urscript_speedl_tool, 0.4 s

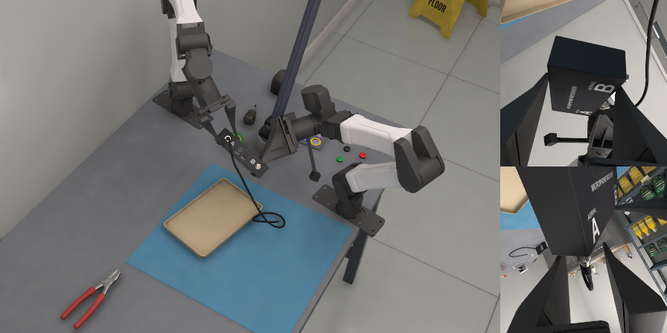R 8 1172 1176, 48 64 -60, 87 -30 38, 42. L 106 1250 1174, -93 22 -30, 6 -72 -69, 74. Camera 1395, 4 74 68, 100 -6 0

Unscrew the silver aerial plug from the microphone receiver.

speedl(in_tool([-0.007, -0.012, 0.010, 1.72, 0.04, 0.05]), a=5) # right
rq_move(113) # right
speedl(in_tool([0.000, 0.000, 0.000, 0.00, 0.00, 0.00]), a=5) # left
rq_move(19) # left
